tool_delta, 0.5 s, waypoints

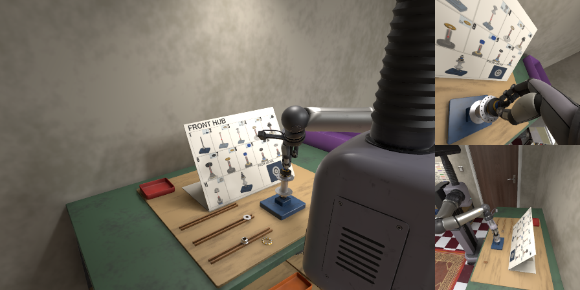R 215 379 782, 0 100 -1, 28 1 96, 10, tips 11 27 104, 20 51 106, 5 49 105, -8 34 51. Base. Camera 549, 0 37 93, 100 1 0

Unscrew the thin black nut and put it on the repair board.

R499500500499499365490t502511496i499491497m500494497r500501497 B500500500
